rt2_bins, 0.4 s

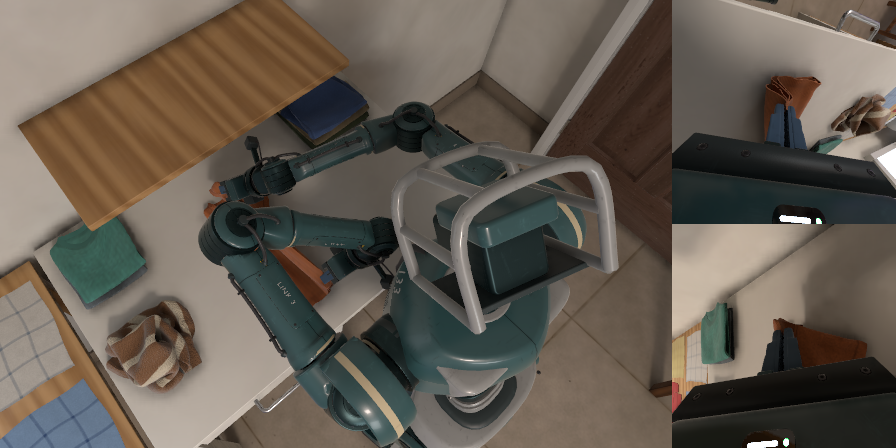R 602 112 880, 65 32 -69, 0 -91 -42, 3. L 283 75 857, 27 42 -87, -1 90 43, 3. Base. Camera 3 312 1891, 32 -29 -90, -67 -74 1

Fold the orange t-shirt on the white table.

0 128 142 144 150 127 127 255 128 138 139 151 129 128 255 128 128 128
